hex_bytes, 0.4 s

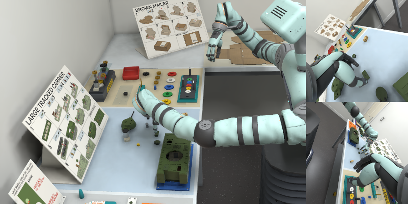R 211 716 1519, 0 100 0, -65 0 -76, 26, tips 12 20 104, 18 59 105, 4 59 106. L -61 878 1257, 0 100 0, -17 0 -99, 27, tips 13 -12 104, 13 -66 105, 5 -37 63. Base. Camera 919, -4 52 85, 100 9 0

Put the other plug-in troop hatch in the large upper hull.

800800800800800800AC98008008008008008008008008007E881B8C58047EC7BEAA2800800800800800800800800800800800800
